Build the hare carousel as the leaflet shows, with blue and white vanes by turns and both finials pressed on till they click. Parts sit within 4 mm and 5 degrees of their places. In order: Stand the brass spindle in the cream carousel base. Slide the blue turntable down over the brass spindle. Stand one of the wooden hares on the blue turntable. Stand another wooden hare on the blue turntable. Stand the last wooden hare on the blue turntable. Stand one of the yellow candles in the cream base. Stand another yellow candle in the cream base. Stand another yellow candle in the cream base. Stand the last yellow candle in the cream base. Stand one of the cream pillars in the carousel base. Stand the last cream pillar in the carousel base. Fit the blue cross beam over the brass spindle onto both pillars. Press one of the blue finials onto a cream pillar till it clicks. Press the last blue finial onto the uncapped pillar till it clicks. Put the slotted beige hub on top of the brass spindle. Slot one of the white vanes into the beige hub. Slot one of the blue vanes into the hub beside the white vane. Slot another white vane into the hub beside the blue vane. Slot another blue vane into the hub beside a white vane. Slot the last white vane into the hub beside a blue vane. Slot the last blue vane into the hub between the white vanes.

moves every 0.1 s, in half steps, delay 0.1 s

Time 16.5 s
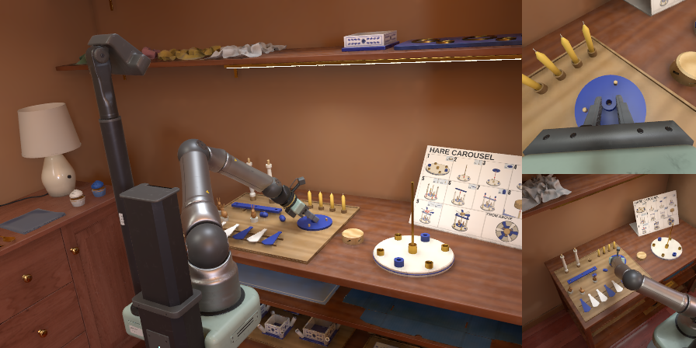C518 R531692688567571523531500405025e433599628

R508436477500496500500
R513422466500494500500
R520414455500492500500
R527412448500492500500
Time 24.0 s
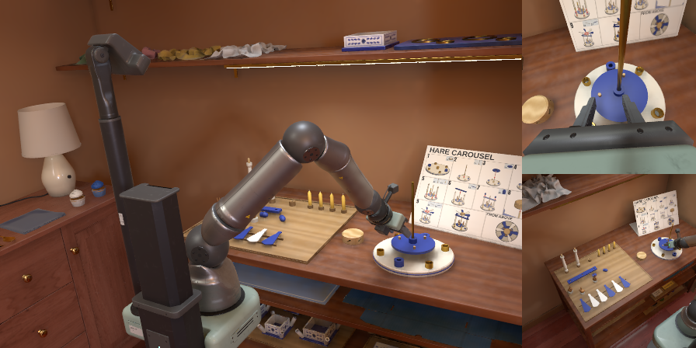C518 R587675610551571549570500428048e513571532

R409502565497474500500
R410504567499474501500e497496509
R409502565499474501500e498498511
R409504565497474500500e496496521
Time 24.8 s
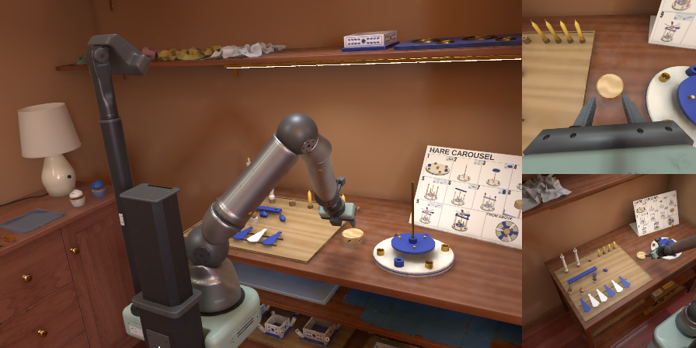C518 R547676639528573563592498461048e511569542

R409504565497474500500
R410504564499474501500
R407504564497474503500
R406502562496474502500
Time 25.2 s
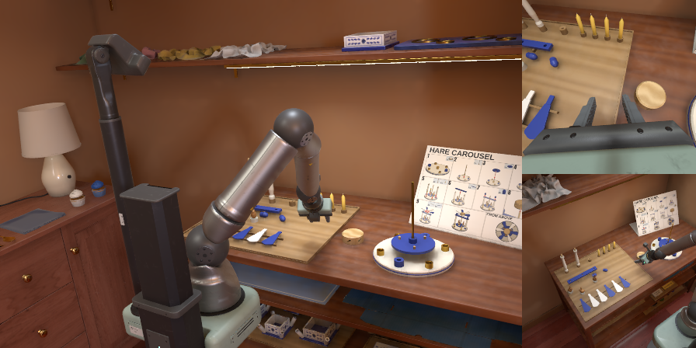C518 R526677653515574565598498480048e509568553

R407502564497474500500
R409502562497474500500
R409504562497474500500
R407502564499474501500
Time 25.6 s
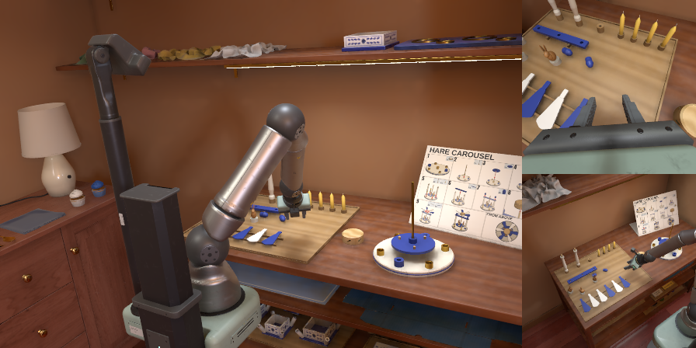C518 R506678667502576565600498500048e505567567

R409504562499474501500
R409502562497474500500
R407502561497474500500
R407502561497474500500
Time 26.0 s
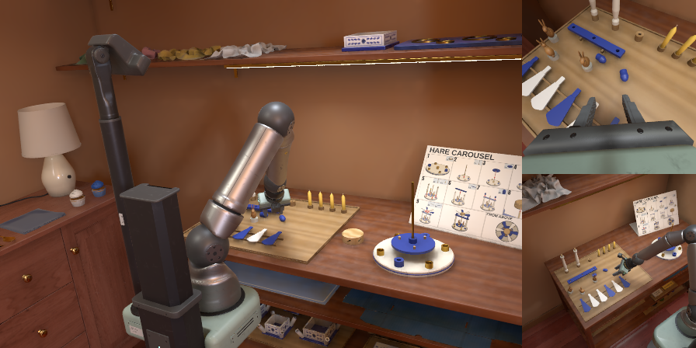C518 R485678681489577563598499520048e498568581

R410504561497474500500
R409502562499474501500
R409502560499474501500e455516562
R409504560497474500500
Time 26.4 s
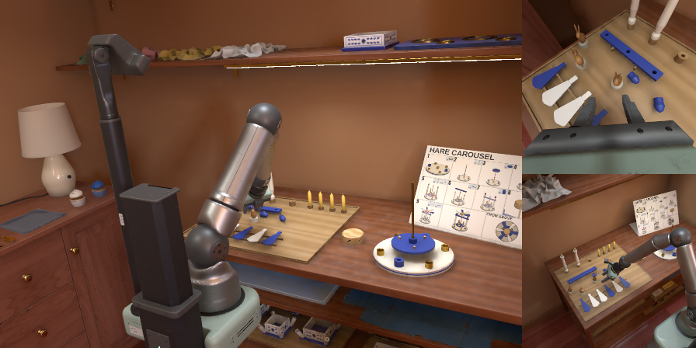C518 R465679694476578558592500539048e489571595

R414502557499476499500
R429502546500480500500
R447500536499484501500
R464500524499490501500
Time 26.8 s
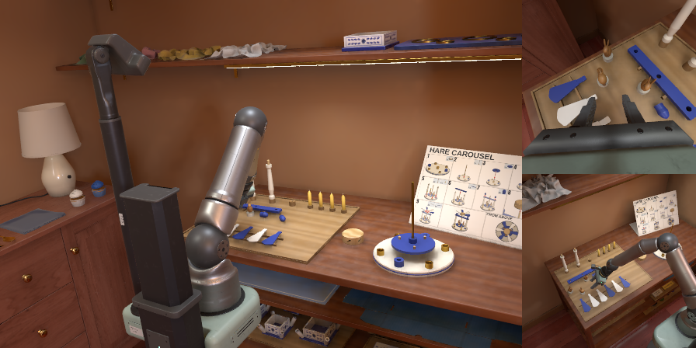C518 R449680705467579552585500553048e480575605

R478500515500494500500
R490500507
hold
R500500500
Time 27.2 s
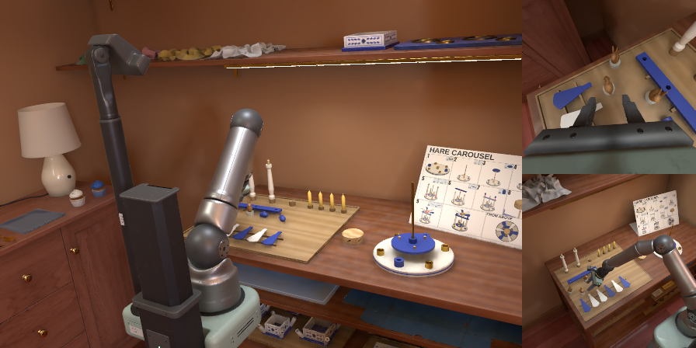C518 R446680707466579551583500555048e478577607

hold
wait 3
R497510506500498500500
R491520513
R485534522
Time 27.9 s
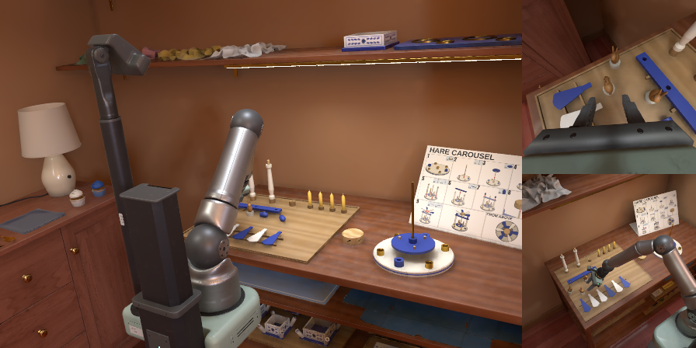C518 R446681708465579551583500556048e479578609

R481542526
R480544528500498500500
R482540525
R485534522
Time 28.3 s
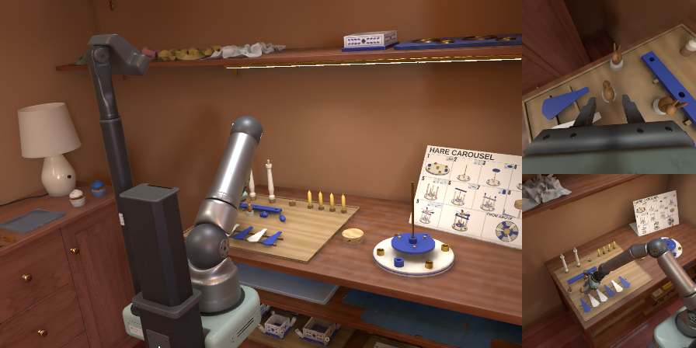C518 R442690713465579550582501557048e477587616

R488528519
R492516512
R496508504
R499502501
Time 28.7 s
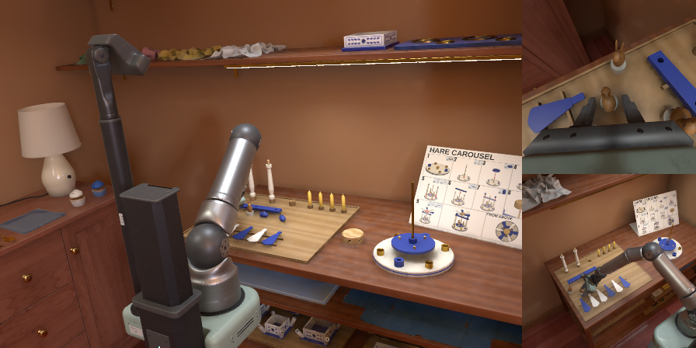C518 R440695716465579550582501557048e476590620

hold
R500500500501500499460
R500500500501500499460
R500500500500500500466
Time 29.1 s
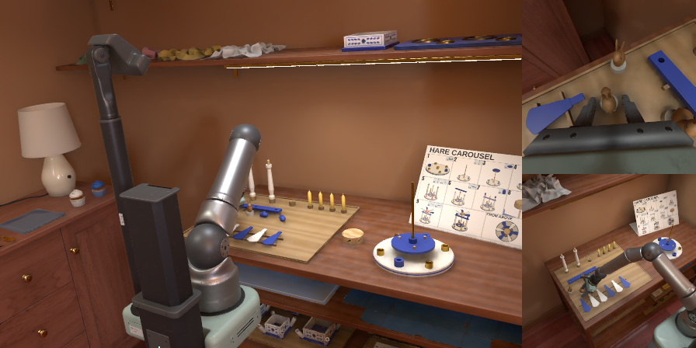C518 R439695717465579551582500557031e476590620

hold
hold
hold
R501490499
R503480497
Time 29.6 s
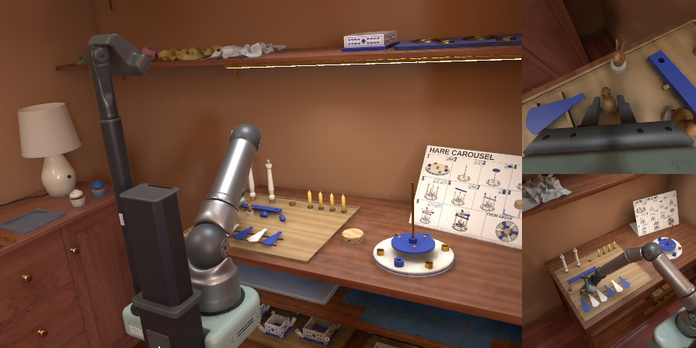C518 R439695716465579551582500557031e476590619

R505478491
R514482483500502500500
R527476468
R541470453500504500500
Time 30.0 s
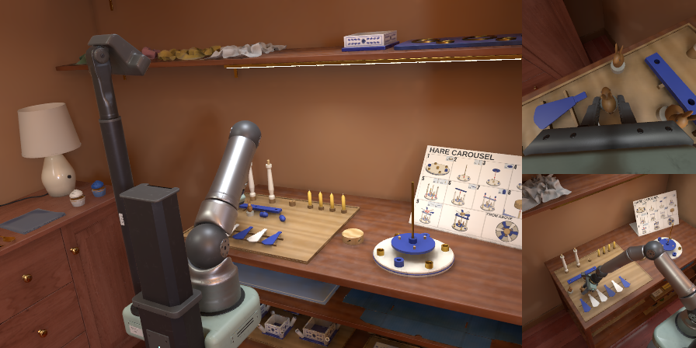C518 R442690714466579551583500556031e478585615

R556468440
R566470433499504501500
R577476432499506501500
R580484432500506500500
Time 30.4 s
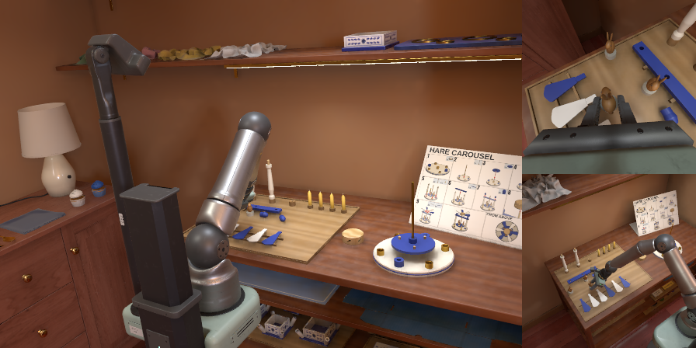C518 R455684700467579552585500553031e489577601

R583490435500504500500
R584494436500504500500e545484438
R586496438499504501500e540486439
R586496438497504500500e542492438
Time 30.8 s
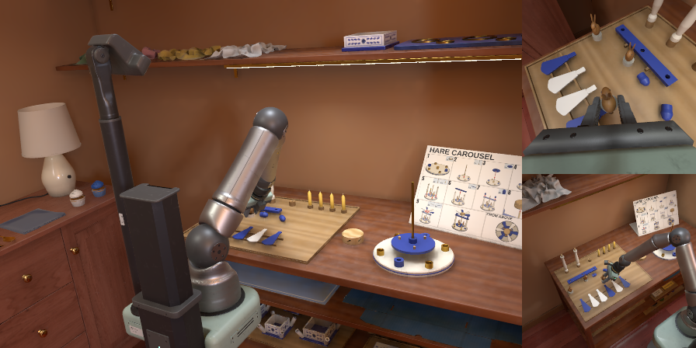C518 R473682686469579554587500550031e499573587

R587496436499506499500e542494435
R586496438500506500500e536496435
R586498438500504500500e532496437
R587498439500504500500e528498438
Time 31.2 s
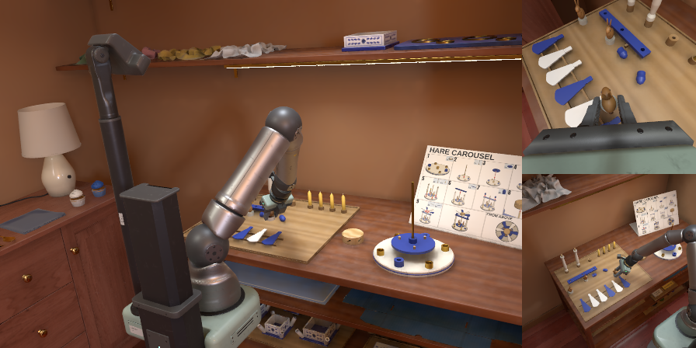C518 R492681672472579555589500546031e507572573

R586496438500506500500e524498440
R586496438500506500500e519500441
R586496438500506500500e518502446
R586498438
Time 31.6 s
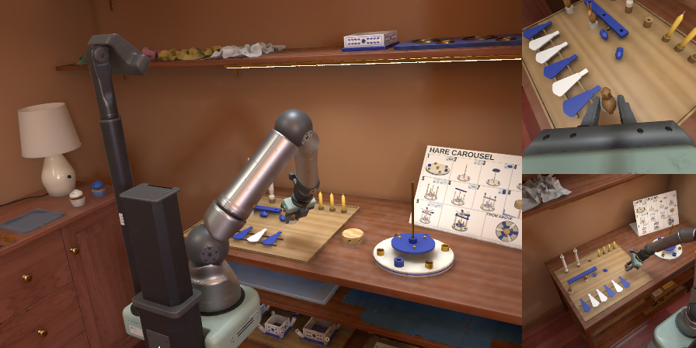C518 R511680658474579556591500542031e512572559

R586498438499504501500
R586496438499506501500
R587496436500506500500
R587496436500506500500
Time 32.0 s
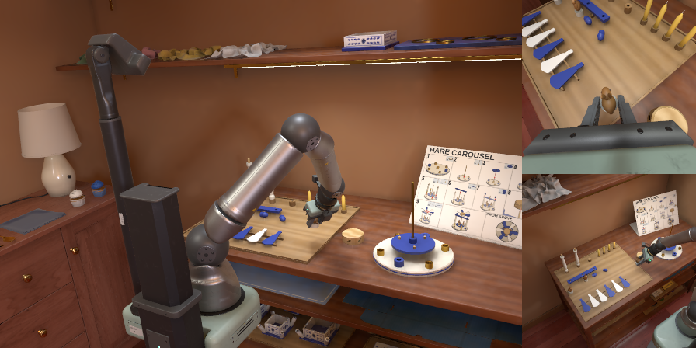C518 R530679644476579557592500539031e515573549

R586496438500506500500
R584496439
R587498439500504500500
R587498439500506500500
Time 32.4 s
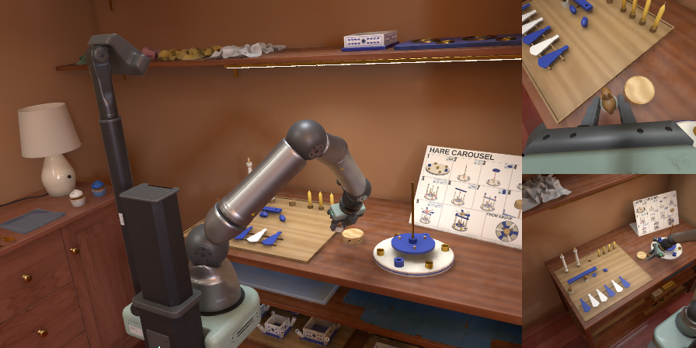C518 R549678630478579557593500536031e519576541

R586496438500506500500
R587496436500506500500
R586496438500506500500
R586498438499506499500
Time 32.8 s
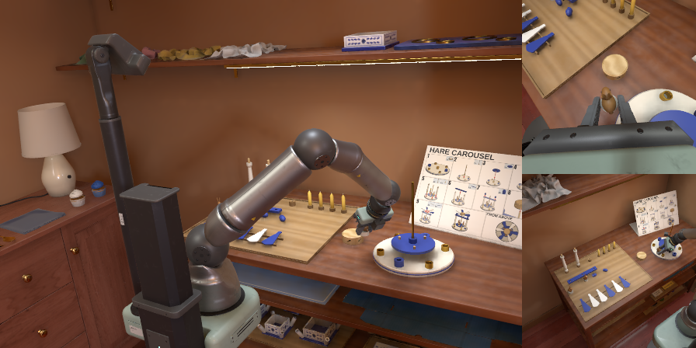C518 R569677617480579558595501532031e522581535

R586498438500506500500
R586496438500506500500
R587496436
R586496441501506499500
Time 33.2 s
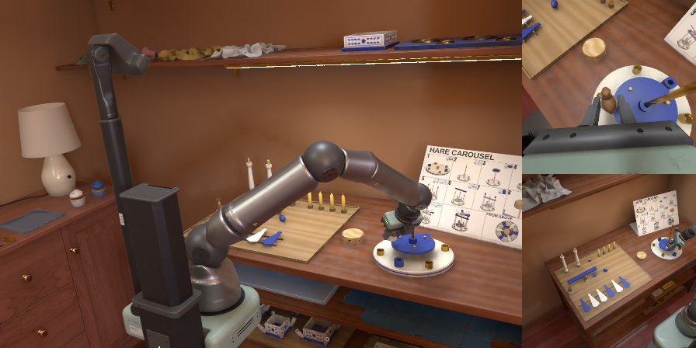C518 R588676603482579559596501528031e527589531

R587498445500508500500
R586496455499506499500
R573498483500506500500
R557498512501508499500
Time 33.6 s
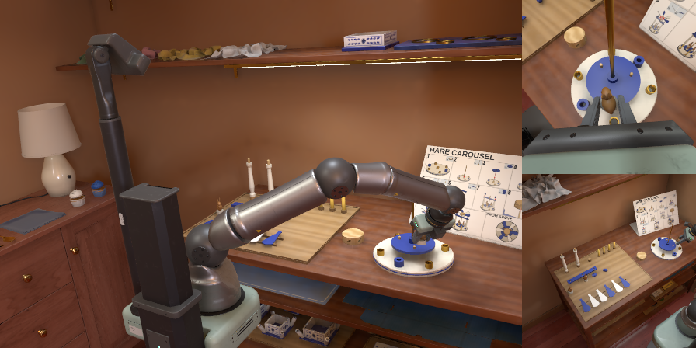C518 R606676592485579559597500524031e534601532

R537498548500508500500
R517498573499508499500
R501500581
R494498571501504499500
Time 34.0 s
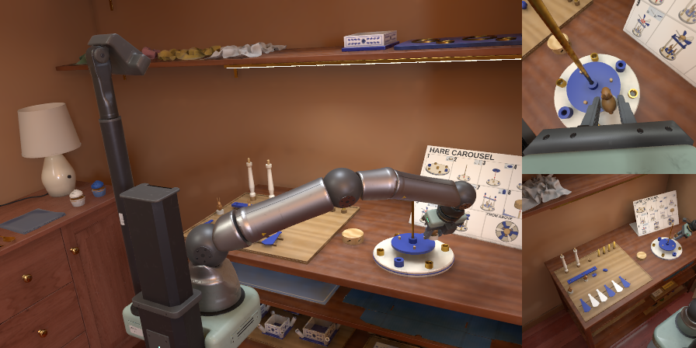C518 R613675603489579560598500518031e537606542

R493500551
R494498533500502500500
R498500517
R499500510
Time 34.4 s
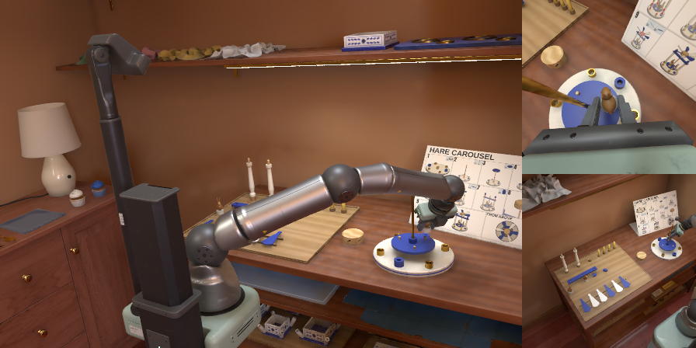C518 R612675613490579560599500517031e536606546

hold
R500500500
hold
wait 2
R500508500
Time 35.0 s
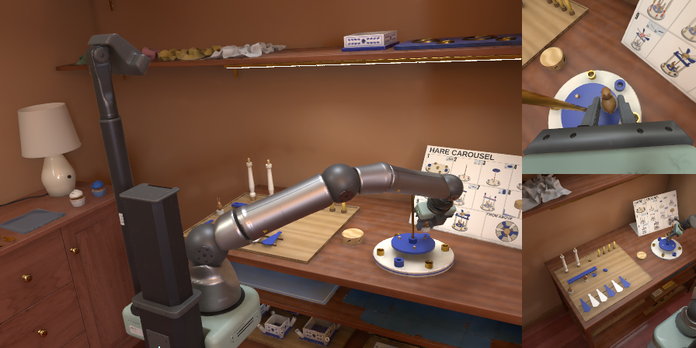C518 R612675614490579560599500517031e536606546

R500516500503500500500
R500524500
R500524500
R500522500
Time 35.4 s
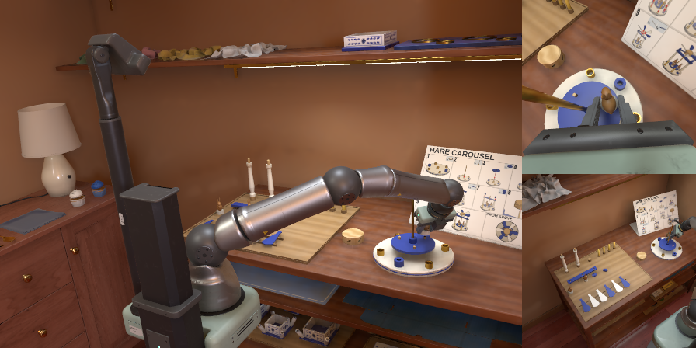C518 R612680614490578561599500517031e537608545

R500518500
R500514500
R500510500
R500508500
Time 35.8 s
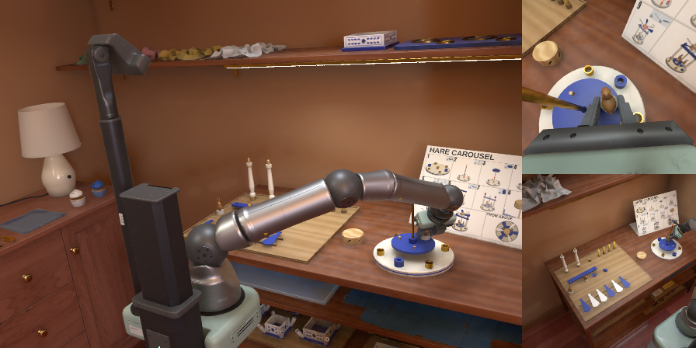C518 R612683614490578561599500517031e538610545

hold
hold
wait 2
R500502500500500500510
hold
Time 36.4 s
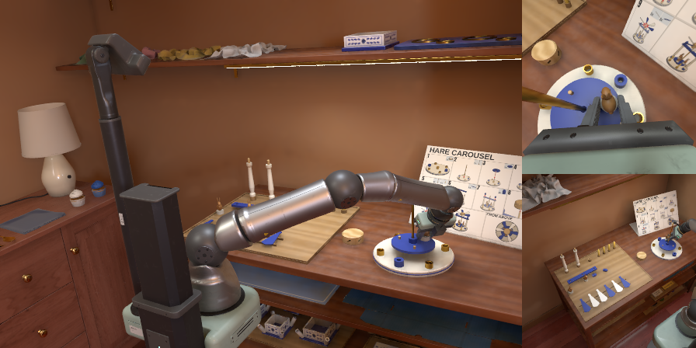C518 R612683614490578561599500517031e538610545

hold
hold
R500494497
R501486490
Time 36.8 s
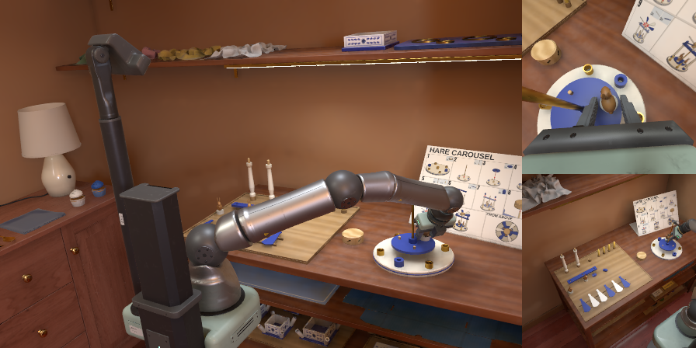C518 R612684614490578561599500517041e538610545

R502474477
R503460465
R500454448500498500507
R491458428
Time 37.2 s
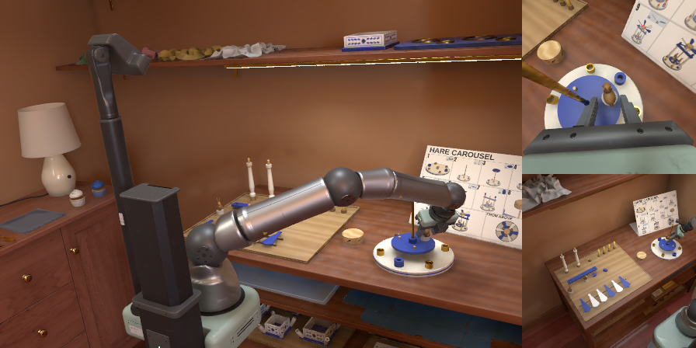C518 R612677608490578561599500517041e536605541

R476466414500496500500
R462472409501494501500
R447478422500494503500
R435482447499492501500
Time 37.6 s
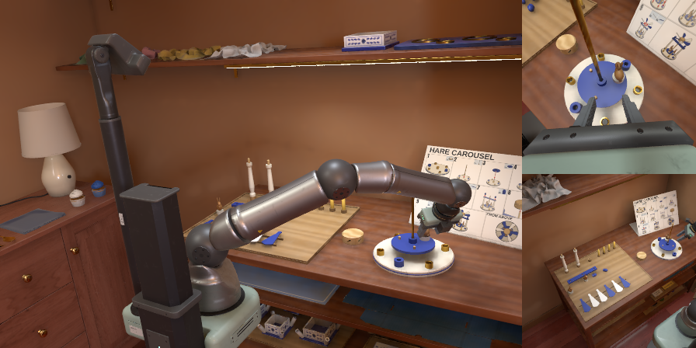C518 R606670589488578561598500520048e529594528

R423488483499490501500
R416496517497492503500
R414502545494492503500
R414506562494492503500
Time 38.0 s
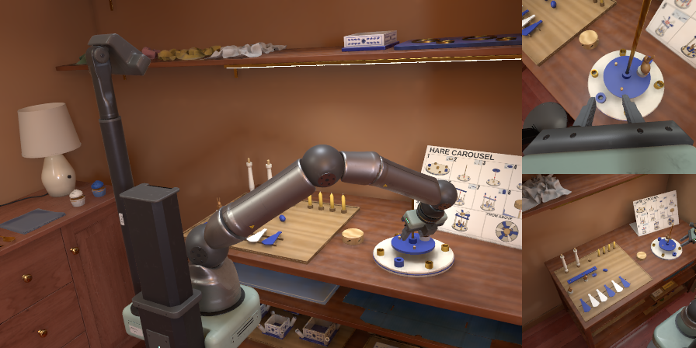C518 R588668588483579559597501525048e521581525

R419508569494492503500
R422508569494492503500
R423508570494492503500
R423508570494492503500
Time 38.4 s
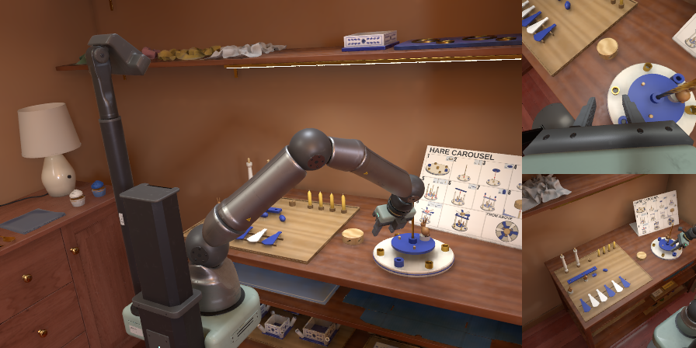C518 R571670603478581555595504531048e516575532

R420506570493492502500
R420508570494492503500
R422508572494492503500
R423508570494492503500
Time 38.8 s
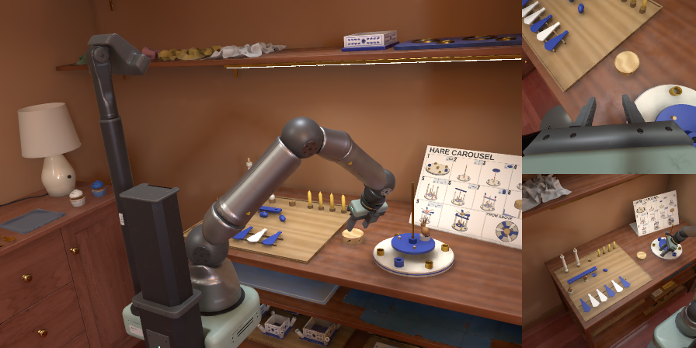C518 R553672619474583550593508536048e513571541

R422506572497494503500
R423506570499494501500
R423506570499494501500
R422506572500496503500
